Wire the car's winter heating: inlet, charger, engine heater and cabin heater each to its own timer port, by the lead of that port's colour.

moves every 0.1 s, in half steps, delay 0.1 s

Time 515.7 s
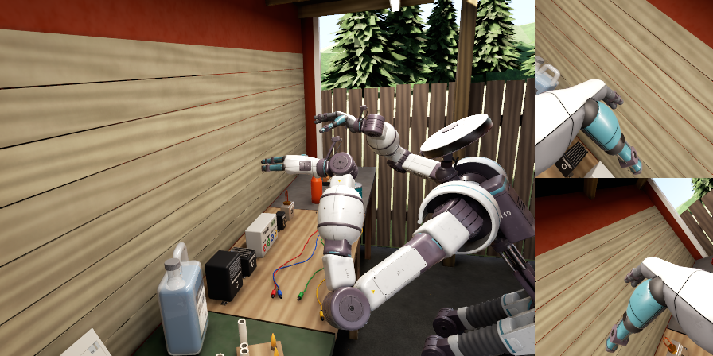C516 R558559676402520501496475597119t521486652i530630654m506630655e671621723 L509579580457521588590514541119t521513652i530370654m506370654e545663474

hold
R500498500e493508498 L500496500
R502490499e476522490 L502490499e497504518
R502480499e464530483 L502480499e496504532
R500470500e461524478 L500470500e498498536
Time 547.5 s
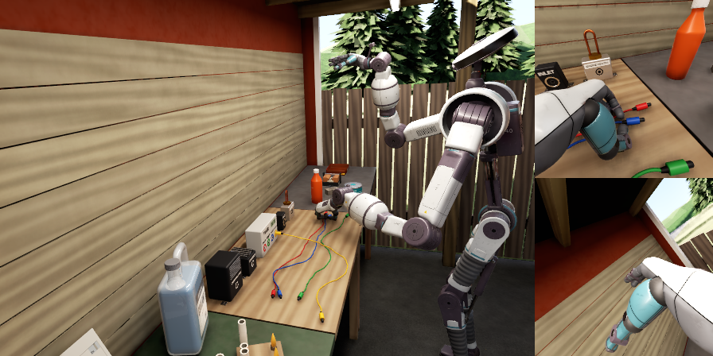C516 R592492766402520502497475597119t521486652i530630654m506630655e680596765 L570693707519589542591500459005t524460632i527424634m509446592e640657573

Lt500499500i500501500
Lt500500501i500500501
hold
hold
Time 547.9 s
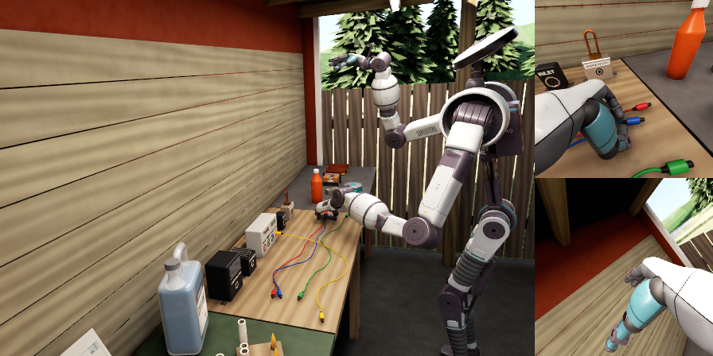C516 R592492766402520502497475597119t521486652i530630654m506630655e680596765 L570693707519589542591500459004t524459633i527424635m509446593e640657573

L500504500t500496500i500504500
Lt500495500i501505500
L500506500
Lt499497500i500505500
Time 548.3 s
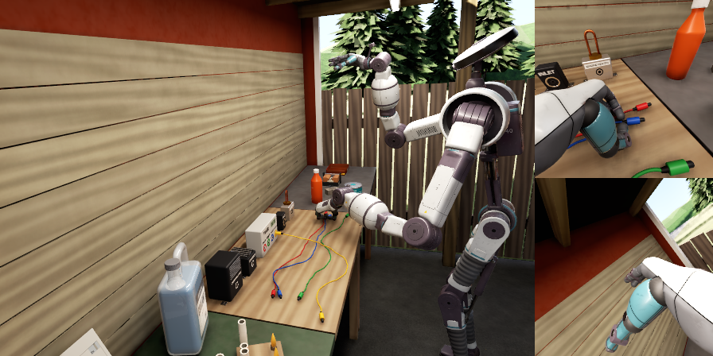C516 R592492766402520502497475597119t521486652i530630654m506630655e680596765 L570693707519589542591500459000t525456633i527427635m509446593e640657573

Lt499497500i500505500
Li500505500
Lt500502500i501505500
Lt500500499i501502499
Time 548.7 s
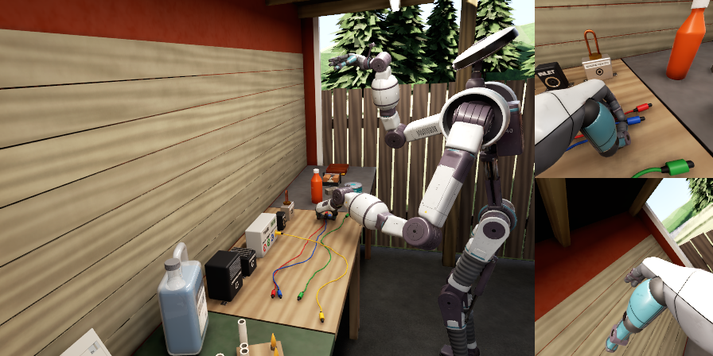C516 R592492766402520502497475597119t521486652i530630654m506630655e680596765 L570693707519589542591500459000t525454633i527431636m509446593e640657573

Lt500497499i501504498m500500498
L502504501t500494498i501505497m500501496
Lt500494498
Lm500500496
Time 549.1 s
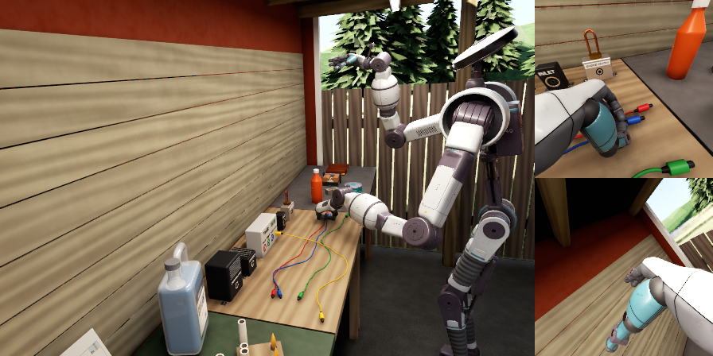C516 R592492766402520502497475597119t521486652i530630654m506630655e680596765 L570693707519589542591500459000t525454633i528432635m509446590e640657573

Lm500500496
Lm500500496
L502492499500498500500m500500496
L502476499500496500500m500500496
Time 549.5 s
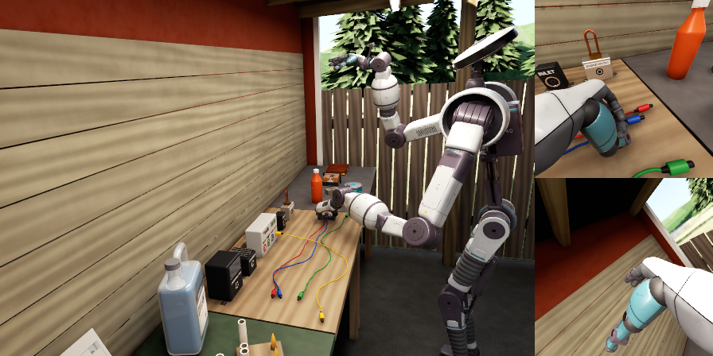C516 R592492766402520502497475597119t521486652i530630654m506630655e680596765 L570693707519589542591500459000t525453633i528432635m509446585e640657573

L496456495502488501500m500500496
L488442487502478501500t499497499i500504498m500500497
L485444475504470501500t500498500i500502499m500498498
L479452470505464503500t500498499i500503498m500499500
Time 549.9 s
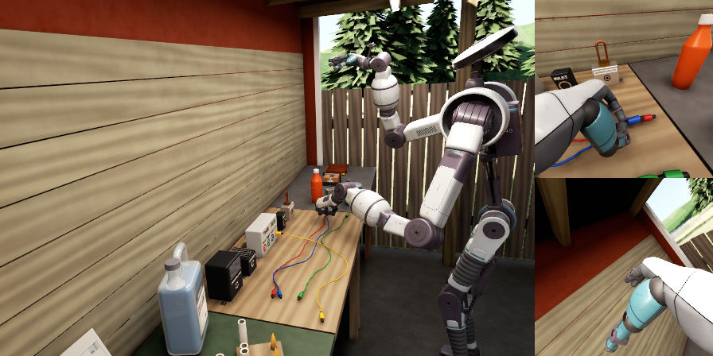C516 R592492766402520502497475597119t521486652i530630654m506630655e680596765 L568684705514588545595501469000t524453633i528432635m509446581e642658573

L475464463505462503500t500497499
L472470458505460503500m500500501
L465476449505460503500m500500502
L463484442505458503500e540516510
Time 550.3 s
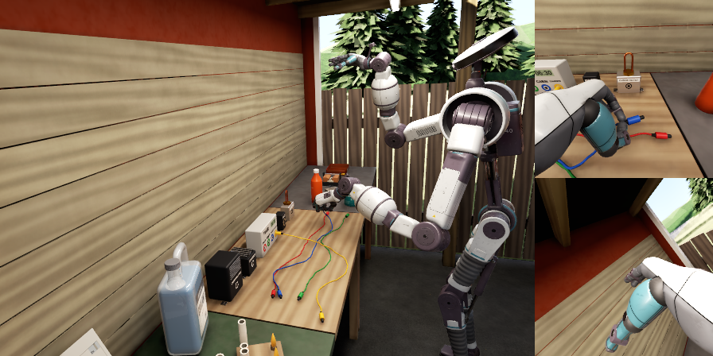C516 R592492766402520502497475597119t521486652i530630654m506630655e680596765 L562677698500586550600503495000t524453633i527432635m509445581e650662576

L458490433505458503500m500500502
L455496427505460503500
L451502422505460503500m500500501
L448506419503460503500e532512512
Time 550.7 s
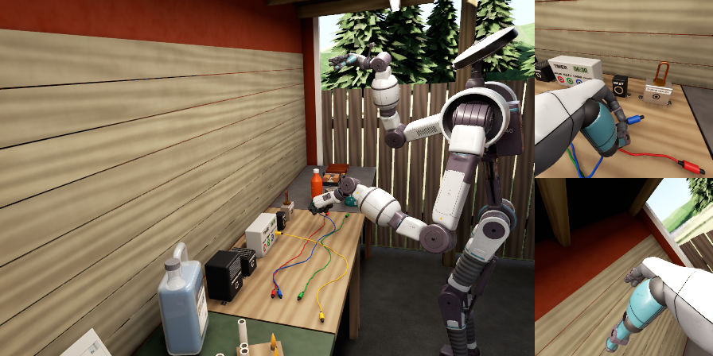C516 R592492766402520502497475597119t521486652i530630654m506630655e680596765 L553675684485584552597504522000t524453633i527432635m509445583e658665577

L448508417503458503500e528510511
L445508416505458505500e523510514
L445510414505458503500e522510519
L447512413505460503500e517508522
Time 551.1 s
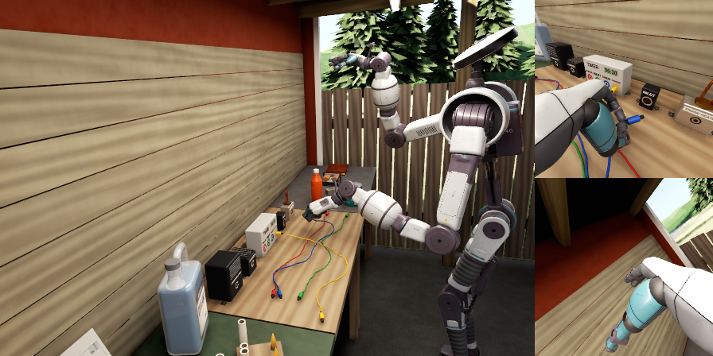C516 R592492766402520502497475597119t521486652i530630654m506630655e680596765 L542676668469581549587504548000t524453633i527432635m509445583e664667579

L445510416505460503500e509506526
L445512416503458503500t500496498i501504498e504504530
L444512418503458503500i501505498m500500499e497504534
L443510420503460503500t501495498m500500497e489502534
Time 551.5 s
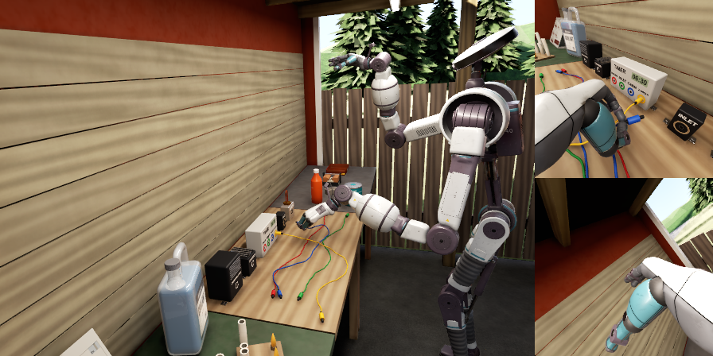C516 R592492766402520502497475597119t521486652i530630654m506630655e680596765 L530678650456579541571503571000t524453633i528432635m509445583e666669584

L441518429505464503500e478498533
L437524447505468503500i501506497m500499497e462492521
L437526466503474503500e454488521
L442530477501480502500e457488526
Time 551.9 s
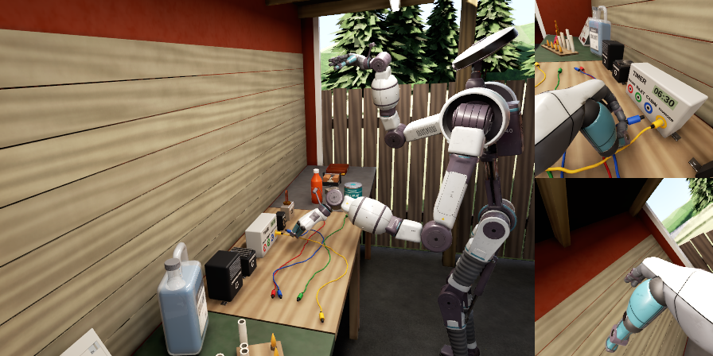C516 R592492766402520502497475597119t521486652i530630654m506630655e680596765 L518681637445577533552501585000t524453633i527433636m509445580e662668589

L451528489500484500500e460490519
L462520496500488500500e462488506
L477514498
L487506499i501505497m500500499
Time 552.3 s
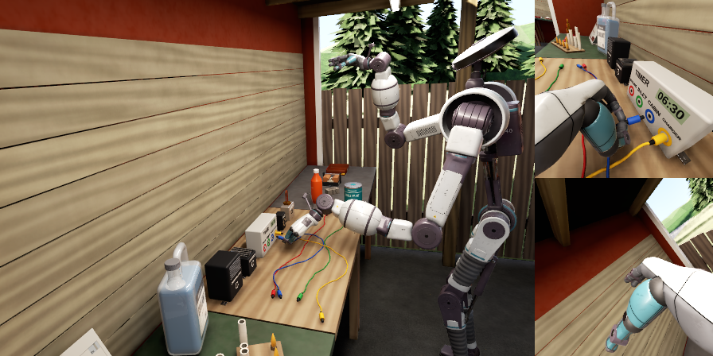C516 R591492766402520502497475597119t521486652i530630654m506630655e680596765 L509686635442577528544500590000t524453633i527433636m509444579e654666592

Lt500497499i501504498
Li500503498m500501502
Lm500501503
Lm500501504
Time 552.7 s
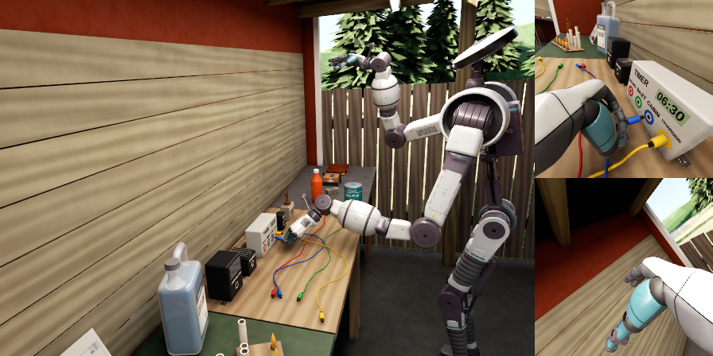C516 R592492766402520502497475597119t521486652i530630654m506630655e680596765 L508686635442577527544501590000t524453633i527433636m509445580e652665592

L497498503501504502500
L493496504499508502500
L491496505498510501500
L489498505498510501500
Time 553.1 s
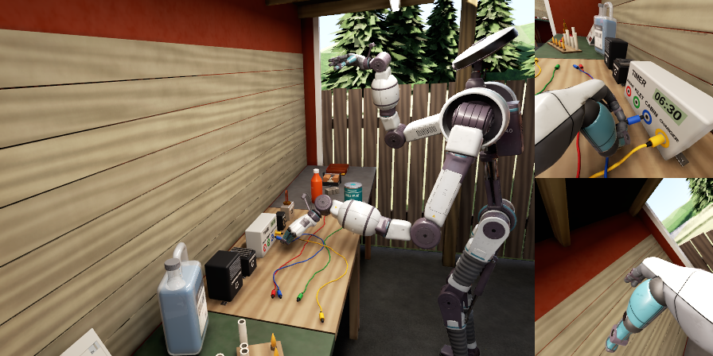C516 R592492766402520502497475597119t521486652i530630654m506630655e680596765 L507686635442576529546502589000t524453633i527433636m509446583e652665591

L488500503
L490504501
L494504500
L495506497
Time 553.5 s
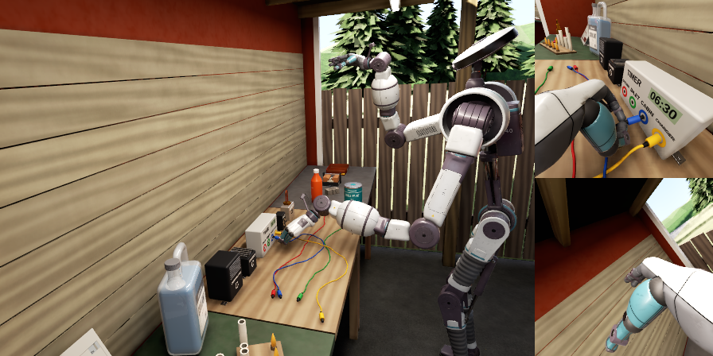C516 R592492766402520502497475597119t521486652i530630654m506630655e680596765 L505686636443577530550502587000t524453633i527433636m509445583e650665590

L495506497
L495506497
L496504499499498498500
L496502499498496494500
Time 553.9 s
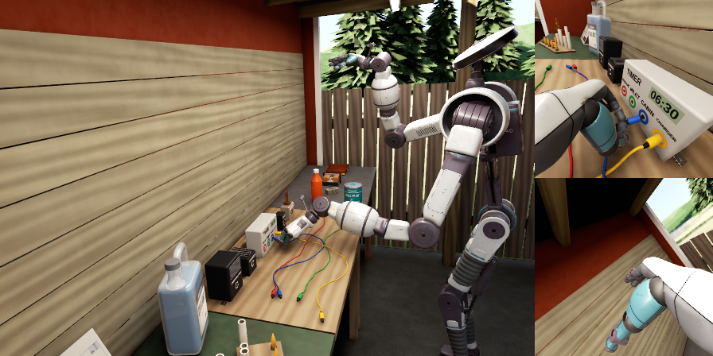C516 R592492766402520502497475597119t521486652i530630654m506630655e680596765 L504687635443577530549502587000t524453633i527433636m509445583e650664590

L496500501496496493500
L498500501495494491500
L499500502497494488500m500500501
L497498503496492487500
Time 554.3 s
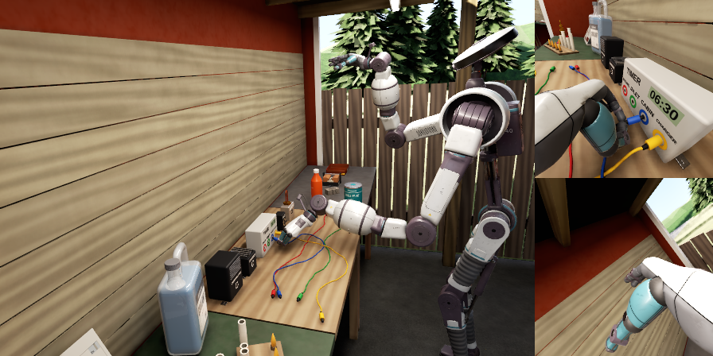C516 R592492766402520502497475597119t521486652i530630654m506630655e680596765 L503688635446580527546502589000t524453633i527433636m509446583e648664593

L497494505494492485500
L496490509493490483500i501503498
L497488511493490483500t501496498i501504498m500499499
L497488511494490485500m500499497
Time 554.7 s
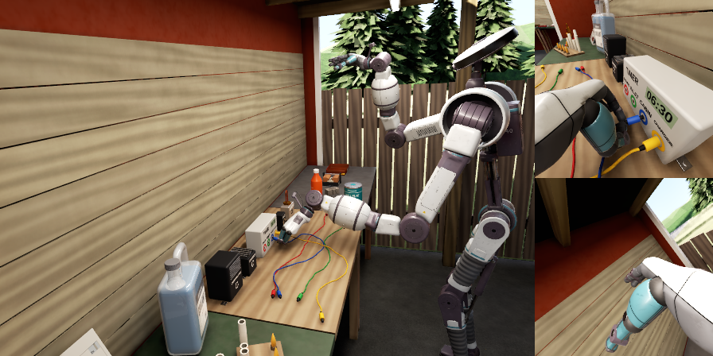C516 R592492766402520503497475597119t521486652i530630654m506630655e680596765 L503687636454586521541500591000t523453633i528433635m509446584e643662598

L498492509497494490500t502495498i501505498
Li501506497m500500497
L497500503499500498500
hold
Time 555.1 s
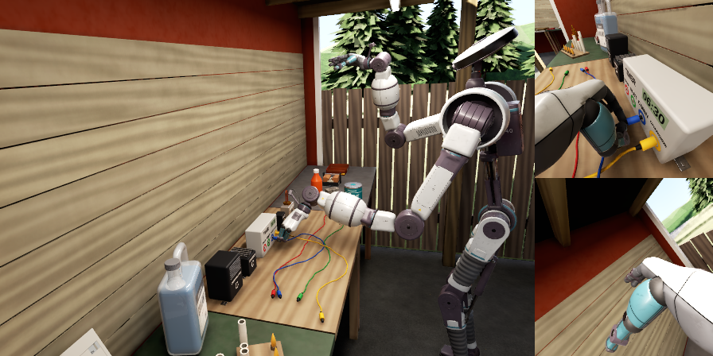C516 R592492766402520502497475597119t521486652i530630654m506630655e680596765 L504686637458589518538500593000t523453633i528433636m509445580e639660603

hold
hold
L494500502
hold
hold
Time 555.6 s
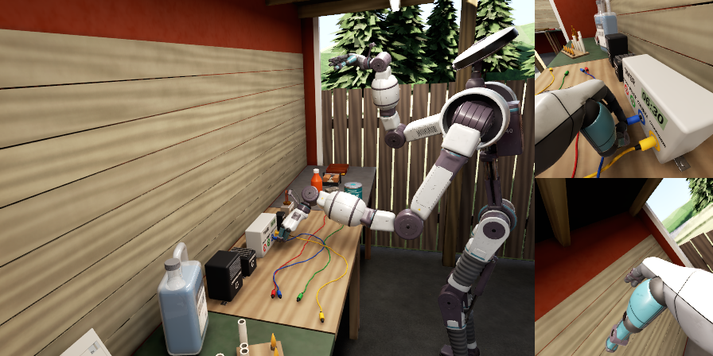C516 R592492766402520502497475597119t521486652i530630654m506630655e680596765 L503686637458589517538500593000t523453633i527433636m509445579e639660603

hold
L495500504t502493497i501507496
L493500504t503488494i502511493m500500501
L488500508i503512493e487494499
L480500510t503488494
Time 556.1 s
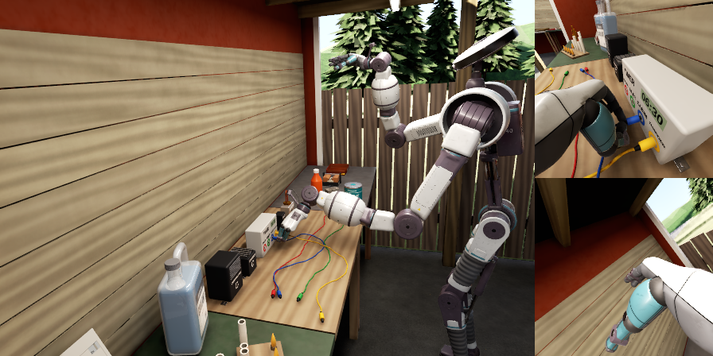C516 R592492766402520502497475597119t521486652i530630654m506630655e680596765 L503685637458589517538500593000t523452633i527432636m509445580e639660603

L474500511t503487493i502513492m500500501
L471498516i498514492
L469496517
L473498516t503485492i498513492
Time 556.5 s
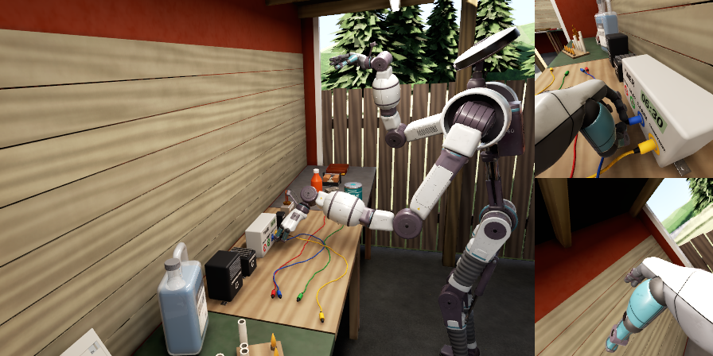C516 R593491765402519502497475597119t521486652i530630654m506630655e680596765 L502686637458589517537500593000t522453633i531434635m509445581e637659603

L480500512
L488502510t506484492i501514491m500500499
hold
hold
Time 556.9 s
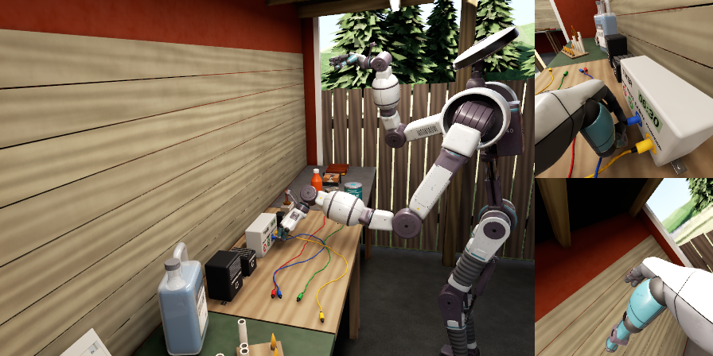C516 R592491766402520503497475597119t521486652i530630654m506630655e680596765 L502685637457589517537500593000t520453632i528433635m509445580e637659603

Lt507483491i503516491m500500499
hold
hold
L495502505t506487493i502512493m500499499
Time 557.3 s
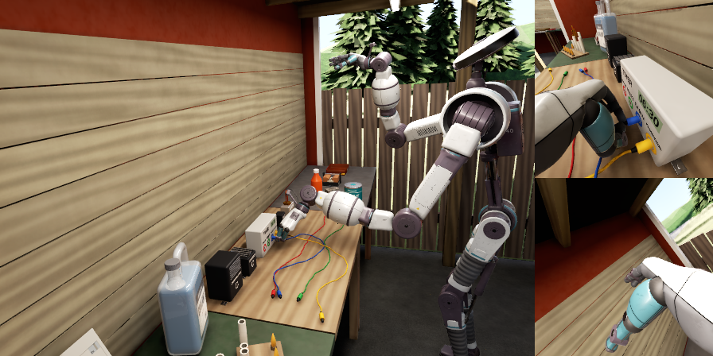C516 R592492766402520502497475597119t521486652i530630654m506630655e680596765 L502685637458589517537500593000t520453633i528434635m509445579e637659603

L501502504t506491496i502508496
L501500504t504493497i499507497
L500498506t502495498i495504497
Lt504497499i499504498
